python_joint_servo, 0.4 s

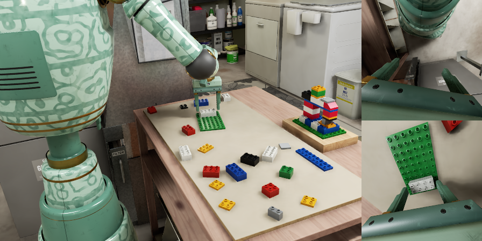R joints 2 40 -3 88 72 -102 28, 352 -452 805, 1 0 -100, -10 100 0, 72. L joints -1 3 -45 103 40 -121 86, 245 32 789, 0 0 -100, 0 100 0, 110. Torso joints 421. Base. Camera -903 -473 1321, 91 10 -41, 7 -99 -8
right.servo_j([0.034, 0.701, -0.059, 1.544, 1.254, -1.778, 0.483])
right.gripper.move(0.072)
left.servo_j([-0.015, 0.048, -0.781, 1.793, 0.699, -2.106, 1.500])
left.gripper.move(0.110)
torso.move(0.421)
base.move(0.000, 0.000, 0.000)

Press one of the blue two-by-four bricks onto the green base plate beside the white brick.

right.servo_j([-0.258, 0.759, 0.156, 1.817, 1.353, -1.852, 0.778])
right.gripper.move(0.075)
left.servo_j([-0.016, 0.048, -0.781, 1.795, 0.699, -2.109, 1.501])
